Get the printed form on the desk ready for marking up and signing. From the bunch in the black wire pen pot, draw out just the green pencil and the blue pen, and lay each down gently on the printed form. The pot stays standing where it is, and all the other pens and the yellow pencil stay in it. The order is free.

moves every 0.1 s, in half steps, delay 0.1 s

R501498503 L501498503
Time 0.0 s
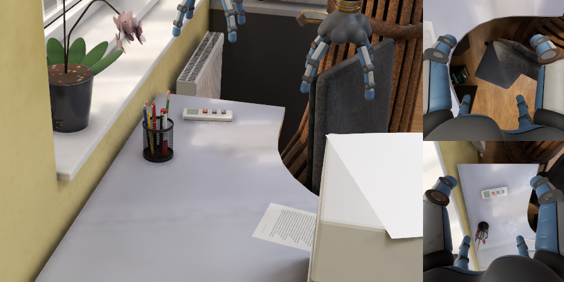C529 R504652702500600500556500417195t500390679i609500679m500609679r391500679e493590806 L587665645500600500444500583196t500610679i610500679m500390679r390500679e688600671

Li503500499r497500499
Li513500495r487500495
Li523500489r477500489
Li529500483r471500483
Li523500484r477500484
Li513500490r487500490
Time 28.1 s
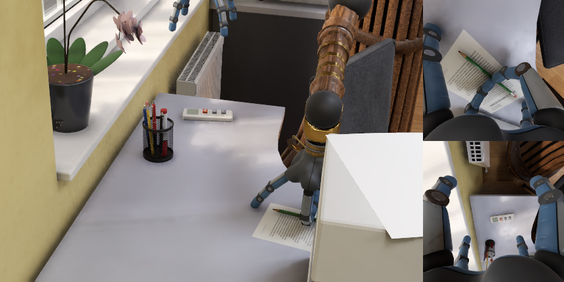C529 R499662742500600500556500417195t500390679i609500679m500609679r391500679e482600844 L565723569500600500536500593000t500510662i632500668m500490662r368500668e593620665

L503506503500502500500t500499500
L503508503m500501500
Lt500501500m500499500r500499500
Lt500502500m500498500
Lt500503500m500497500
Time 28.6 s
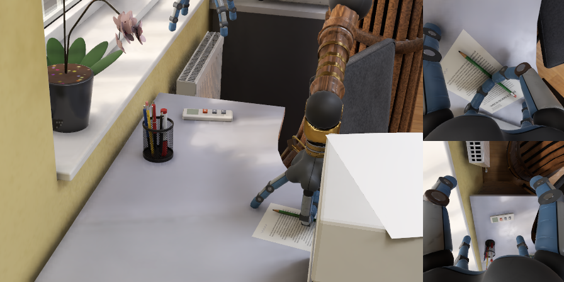C529 R499662742500600500556500417195t500390679i609500679m500609679r391500679e482600844 L565723569500600499536501593000t500510662i633500667m500490662r367501667e593620665

Lt500503500m500497500
Lt500506500i502500499m500494500r498499499
Lt500507500i508500494m500493500r492499495
Li511500492m500494501r489499492
Li511500491r489499491
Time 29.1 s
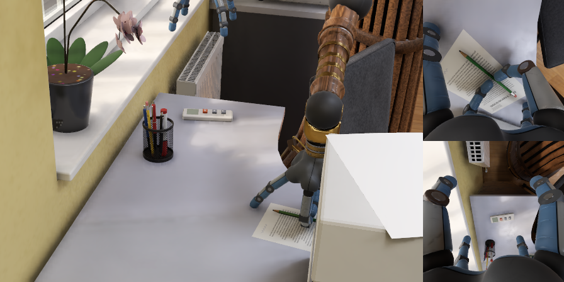C529 R499662742500600500556500417195t500390679i609500679m500609679r391500679e482601844 L565723569500600500536501593016t500518662i637500664m500483662r361500664e593620665

L503498503t500502501i510500491r492500493
L502490505i504500497r497500497
L503478503t500502502
L501466503t500500501i498500502r501500501
L501456503
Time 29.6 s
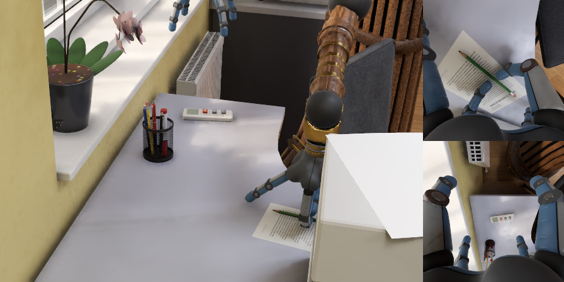C529 R499662741500600500556500417195t500390679i609500679m500609679r391500679e482600844 L565721569500600500536501593020t500520663i647500656m500481663r354500657e592621667

L501448503
L502446501r501500501
L499450502
L501462503
L501480503
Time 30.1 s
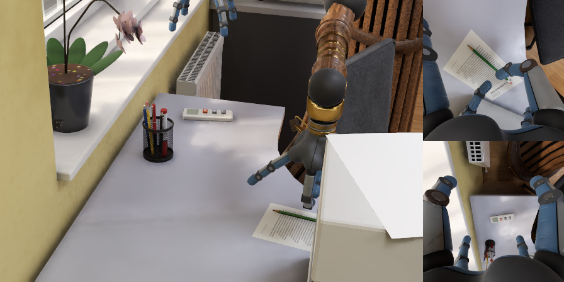C529 R499662742500600500556500417195t500390679i609500679m500609679r391500679e482600844 L565708569500600499536501593020t500520663i646500658m500481663r354500657e590623671

hold
hold
L502498501
hold
hold
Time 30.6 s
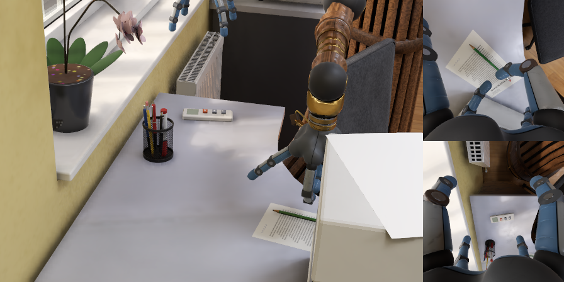C529 R499662741500600500556500417195t500390679i609500679m500609679r391500679e482600844 L565706569500600500536500593020t500520663i646500658m500481663r354500657e590622670

Lt500506504m500494505
Lt500529516m500474514
Lt500556519m500438520
Lt500572512m500428513
Lt500559501m500436501
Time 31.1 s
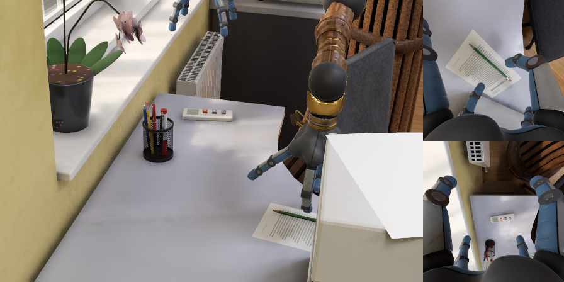C529 R499662742500600500556500417195t500390679i609500679m500609679r391500679e482600844 L565706569500600500536500593101t500561682i646500658m500441682r354500657e590622670

Lt500536495m500463495
hold
hold
L491486514499496502500t500499499m500499499e486496508
L480474525499492504500t500488500m500506500e483504523
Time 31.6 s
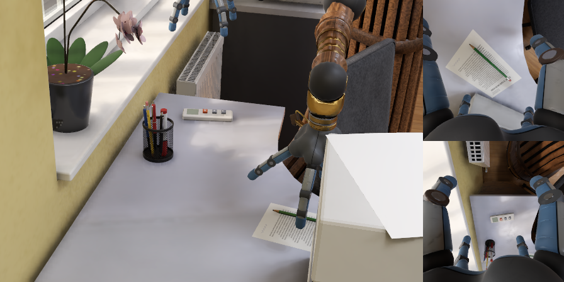C529 R499662741500600500556500417195t500390679i609500679m500609679r391500679e482600844 L564705570499600500535501594196t500609679i646500658m500391679r354500657e589622672

L470466534498488506500t500485500m500511500e483512534
L468462541497484507500m500511500e485516539
L463456542498484510500t500494499m500510499e484512543
L462456544498484510500t500497500m500510499
L461456543499484508500t500496500m500511500
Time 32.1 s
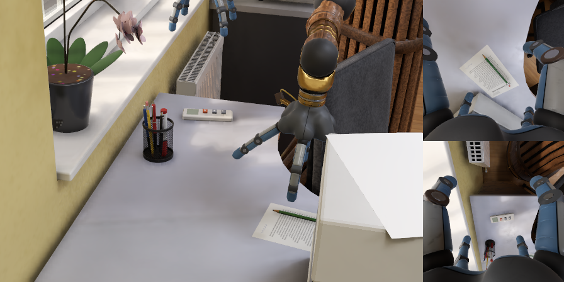C529 R499662742500600500556500417195t500390679i609500679m500609679r391500679e482600844 L554695580492600496521506598166t500593679i646500658m500407679r354500657e586627684

L461458543499484508500t500495500m500512500
L461460543498484510500t500493500m500512500
L460464545497484509500t500492500m500512500
L458474549499484508500t500492500m500512500
L458484550499484508500t500493500m500512500
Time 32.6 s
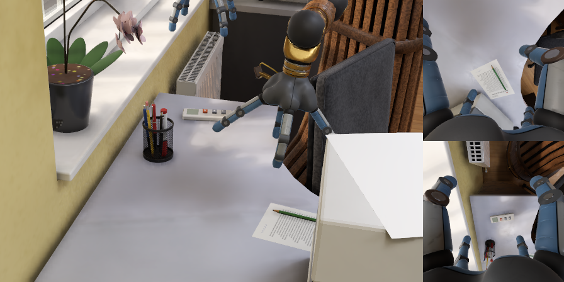C529 R499662742500600500556500417195t500390679i609500679m500609679r391500679e482600844 L543685592485598492505509599138t500582679i646500658m500425679r354500657e584631697

L453490551498484510500t500493500m500512500
L453496553498484510500t500492500m500512500
L453498553497482509500t500492500m500512500e498508546
L453500553497482509500t500491500m500512500
L452500555499484508500t500489500m500512500
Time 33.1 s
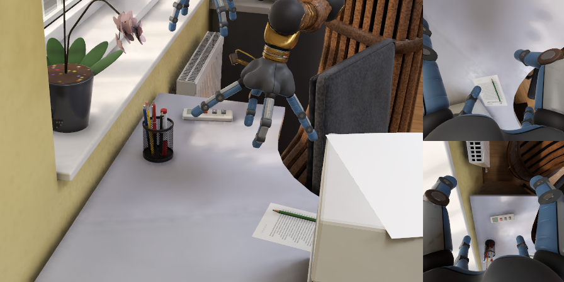C529 R499662742500600500556500417195t500390679i609500679m500609679r391500679e482600844 L529684606478596486487512598108t500570679i646500658m500443679r354500657e585635711

L453498553499484508500t500488500m500512500
L453498553497484509500t500488500m500512500
L453500553497484509500t500488500m500512500
L452500555498484510500t500488500m500512500
L452500555498484510500t500488500m500513500
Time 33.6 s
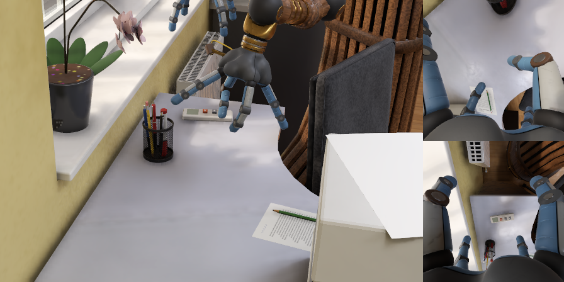C529 R499662742500600500556500417195t500390679i609500679m500609679r391500679e482600844 L516684619473594480472512595075t500553679i646500658m500459679r354500657e588637720

L453498553497484509500t500488500m500513500
L453496553497484509500t500488500m500513500e499500536
L453494553497484509500t500488500m500513499
L453492553497484509500t500488500m500507499
L453490553498484510500t500488500m500505499
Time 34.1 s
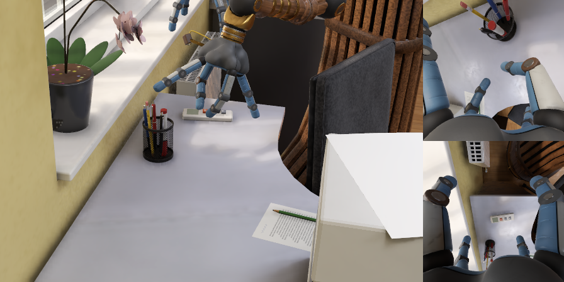C529 R499662742500600500556500417195t500390679i609500679m500609679r391500679e482600844 L502683634469591472456512589037t500534679i646500658m500477679r354500657e590639730

L453486551498484510500t500488500
L453482551497484509500t500498499m500506498r501500501
L455482552497484507500t500492495i495500504m500516492r504500503
L456482550497484507500t500498500i501500500m501500500r500501500
L457482546497486509500t500491497i498500502m500507496r501500501
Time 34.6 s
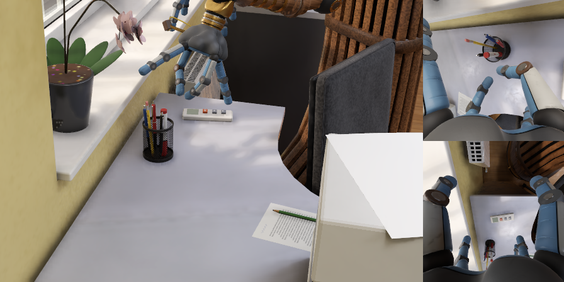C529 R499662742500600500556500417195t500390679i609500679m500609679r391500679e482600844 L487679649467587464440510579011t500520676i643500660m500489674r356500660e589637740

L464484540497488507500t500486493i494500505m500514490r506500505e481486527
L474488531498490506500t500501501i502500499m500494503r499500499e480486525
L485494518499494504500t500503502i502500498m500496503r498500498
Lt500503502i494500505m500496503r504500503
Lt500503501i502500498m500496502r498500498
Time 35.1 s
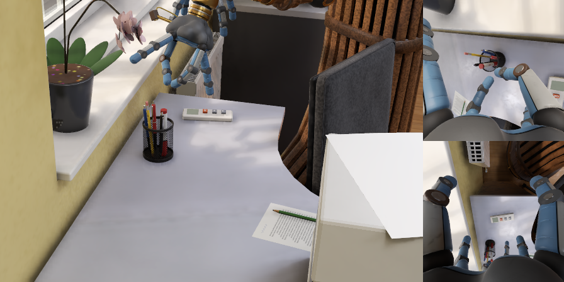C529 R499662742500600500556500417195t500390679i609500679m500609679r391500679e482601844 L480676655466585460434508574009t500516676i643500660m500488675r356500660e587635745

Lt500503503i503500497m500493504
Lt500503503m500493504
hold
L504498500
hold
hold
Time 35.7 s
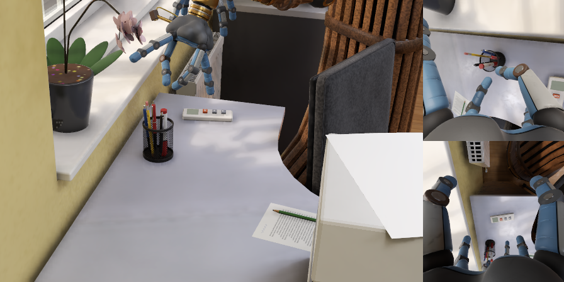C529 R499662742500600500556500417195t500390679i609500679m500609679r391500679e482601844 L480676655466585460434508574018t500519679i646500657m500481679r355500658e587636745

hold
L492506488
L479514477501498503500
L469520469501496503500
L464524465499496502500
L462524465
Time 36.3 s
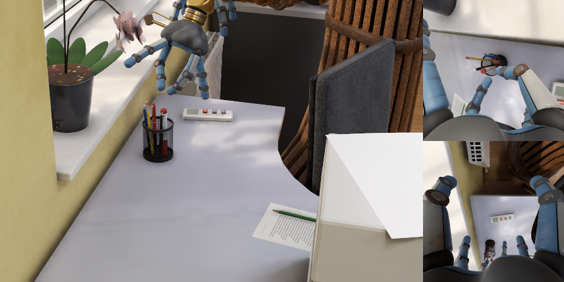C529 R499662742500600500556500417195t500390679i609500679m500609679r391500679e482601844 L474680650466585460432508573018t500519679i646500657m500481679r355500658e579631742

L465524468499498504500
L472522472
L480520478501498503500
L489520483
L492520488499500502500
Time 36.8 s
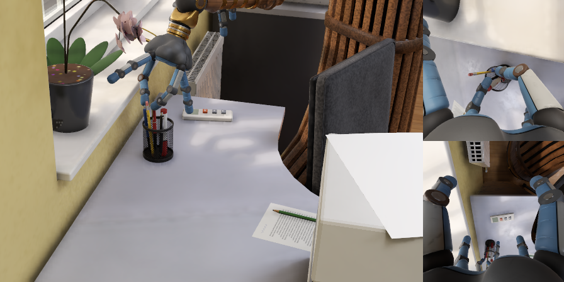C529 R499662742500600500556500417195t500390679i609500679m500609679r391500679e482601844 L466686643466585459431507572018t500519679i646500657m500481679r355500658e573627737

L495516492
L498512493
L500506496
hold
hold
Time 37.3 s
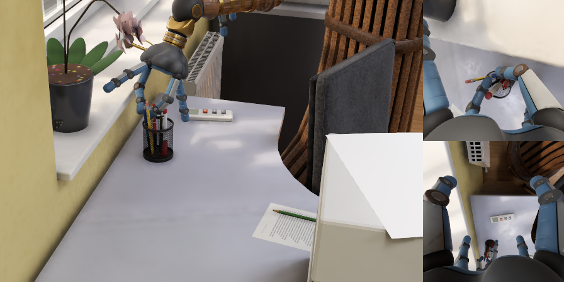C529 R499662742500600500556500417195t500390679i609500679m500609679r391500679e482601844 L464691640466584459431507572018t500519679i646500657m500481679r355500658e571626734

hold
Lt500494500m500505500
L503498499
Lt500494500m500506500
Lt500494500m500506500
L503500499t500497498i500500501m500504497
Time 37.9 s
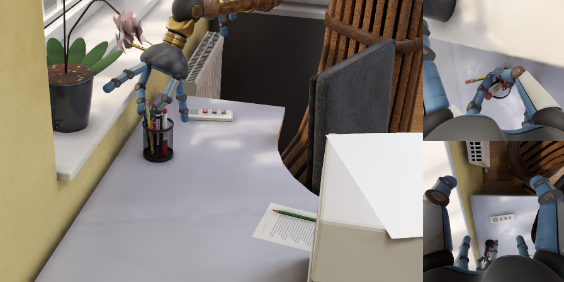C529 R499662742500600500556500417195t500390679i609500679m500609679r391500679e482601844 L464691640465584459431507572010t500514680i646500657m500485680r355500658e571626734

Lt500495496i496500503m499509494r504500503
Lt500493494i492500506m499513491r508500506
Li492500506r508500506
Li492500506r508500506
Li492500506m499511494r508500506
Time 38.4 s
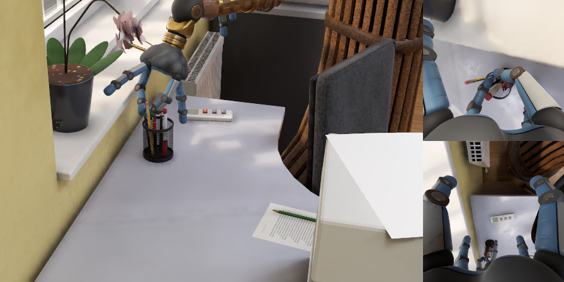C529 R499662742500600500556500417195t500390679i609500679m500609679r391500679e482601844 L464691640465584459431507572005t500512678i639500663m500487678r362500663e571626734

Li492500505r508500505
L502496501i492500505r508500505
L502486501i492500505r508500505
L502474501i493500504r508500504
L504466501i493500504r508500504
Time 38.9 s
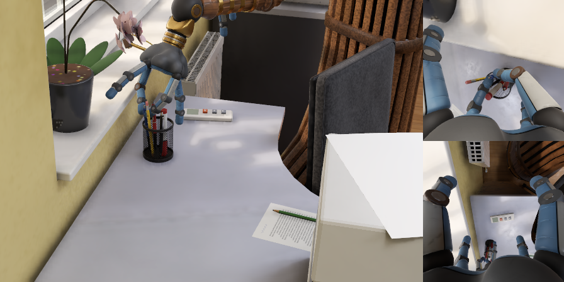C529 R499662742500600500556500417195t500390679i609500679m500609679r391500679e482601844 L464689640465584459431507572005t500512678i627500671m500487678r374500671e571626735

L506460500i493500504r507500504
L512456502
L518456504i494500503r504500503
L525458507
L531460509
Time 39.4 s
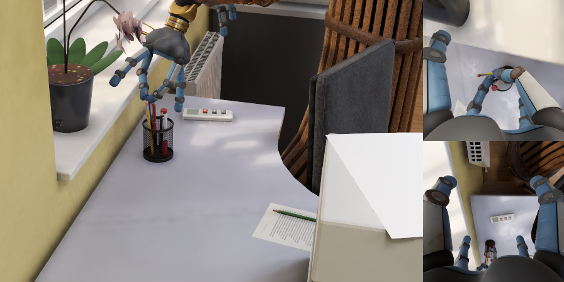C529 R499662742500600500556500417195t500390679i609500679m500609679r391500679e482601844 L467678641465584459431506572005t500512678i618500676m500487678r382500676e572627738

L534460511e509504516
L536458511
L538458512
L538458512
L538456512
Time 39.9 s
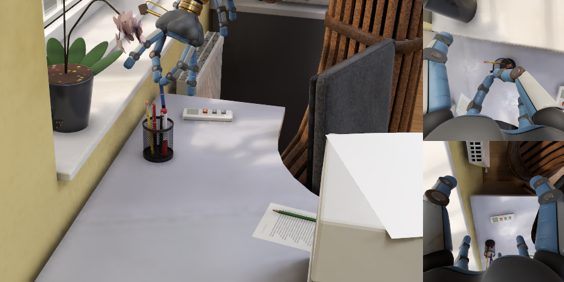C529 R499662742500600500556500417195t500390679i609500679m500609679r391500679e482600844 L476667645465584459431506572005t500512678i616500676m500487678r383500677e578630742

L536456511
L533462510
L527470508
L518484504
hold
